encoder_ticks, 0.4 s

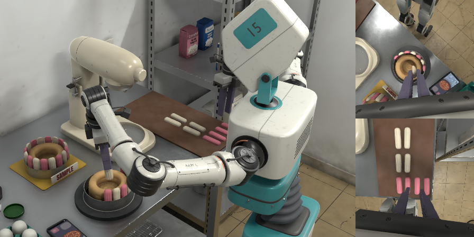R joints 86 74 -64 134 -74 101 -99, 311 -266 107, 2 10 -100, -32 -94 -10, 32. L joints 116 59 -96 90 -69 103 -106, 456 326 178, -3 -13 -99, -64 76 -8, 12. Torso joints 349. Camera -344 1414 1204, 38 -75 -54, -88 -47 3
3024,2889,1320,3573,1209,3197,924,32,3363,2720,956,3072,1263,3222,842,12,349

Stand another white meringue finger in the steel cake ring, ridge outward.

2950,2962,1278,3600,1107,3178,746,32,3379,2715,938,3057,1186,3253,501,11,349
